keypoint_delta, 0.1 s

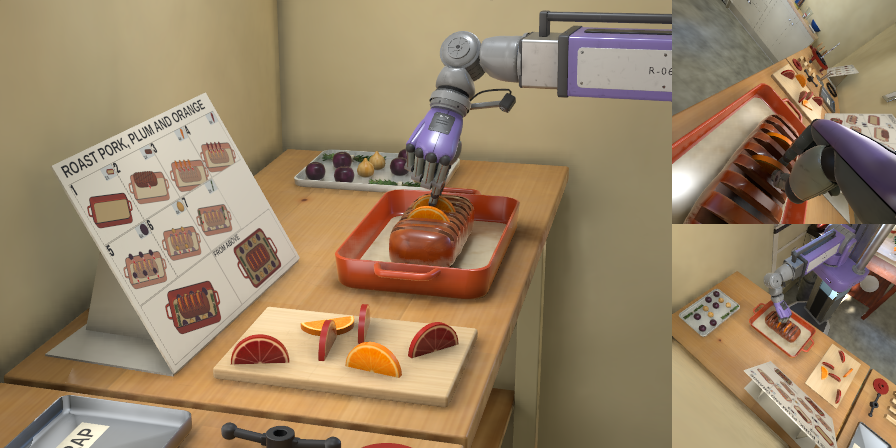R 145 554 1694, -16 98 10, -32 4 -95, 0, tips 16 41 122, 16 59 122, 7 33 73, -8 29 66, -17 31 59. Base. Camera 648, -1 33 94, 100 2 0

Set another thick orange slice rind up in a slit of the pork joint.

R500501500t500504498i500496499m500500499r500500498l501500501 B500500500
